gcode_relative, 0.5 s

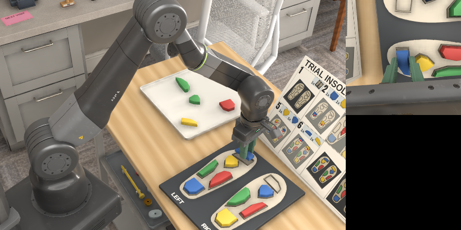R 524 -299 55, -1 0 -100, -100 8 1, 22. Base. Camera -363 -772 1102, 56 48 -68, 66 -75 1

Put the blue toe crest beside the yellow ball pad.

G91 G1 X-0.4 Y1.8 Z-11.2 A-0.3 B-0.3 C-0.5 S0.0
